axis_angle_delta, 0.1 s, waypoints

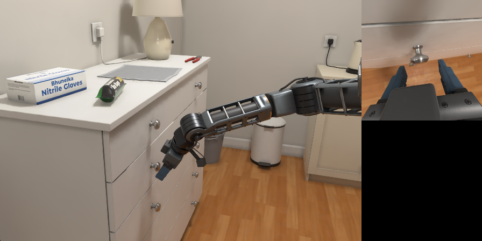R 962 -259 689, 51 -22 -83, 1 -97 26, 66. Camera 615 682 1227, 28 -90 -34, -95 -30 2

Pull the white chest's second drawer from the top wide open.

position: 1.9 0.1 0.0; rotation: 0.22 0.05 -0.98 0.5; gripper: 2.6
